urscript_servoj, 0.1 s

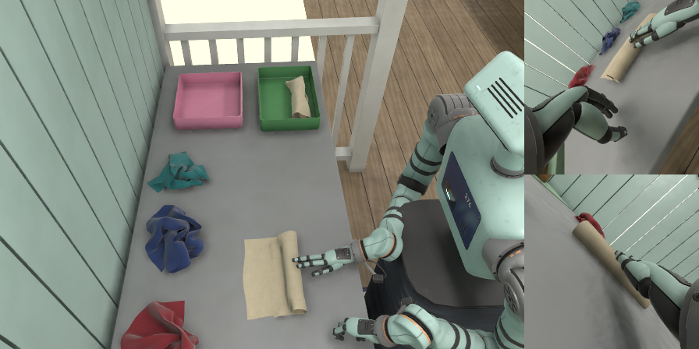R joints 8 8 -55 112 -28 -80 83, 390 2 -11, 49 1 -87, 87 4 49, 26, tips 47 87 62, 22 120 81, 3 130 84. L joints -9 2 -3 144 44 -104 22, 338 201 37, 8 -2 -100, -96 26 -9, 27, tips 13 -20 104, 18 -59 106, 3 -60 105. Torso joints 237. Base. Camera 542 549 1067, 0 -65 -76, -100 2 -2
servoj([0.1439, 0.1437, -0.9569, 1.9487, -0.4876, -1.3976, 1.4520]) # right
rq_move(174) # right
set_thumb([0.047, 0.087, 0.062]) # right
set_index([0.022, 0.120, 0.081]) # right
set_middle([0.003, 0.130, 0.084]) # right
servoj([-0.1629, 0.0388, -0.0522, 2.5124, 0.7614, -1.8158, 0.3916]) # left
rq_move(168) # left
set_thumb([0.013, -0.020, 0.104]) # left
set_index([0.018, -0.059, 0.106]) # left
set_middle([0.003, -0.060, 0.105]) # left
set_torso([0.237])
set_base([0.000, 0.000, 0.0000])

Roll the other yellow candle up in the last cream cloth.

servoj([0.1817, 0.1352, -0.9264, 1.9153, -0.4502, -1.3846, 1.4377]) # right
rq_move(177) # right
set_index([0.022, 0.120, 0.082]) # right
set_middle([0.004, 0.131, 0.082]) # right
servoj([-0.1619, 0.0388, -0.0518, 2.5117, 0.7620, -1.8166, 0.3920]) # left
set_index([0.018, -0.059, 0.105]) # left
set_base([0.000, 0.000, 0.0001])
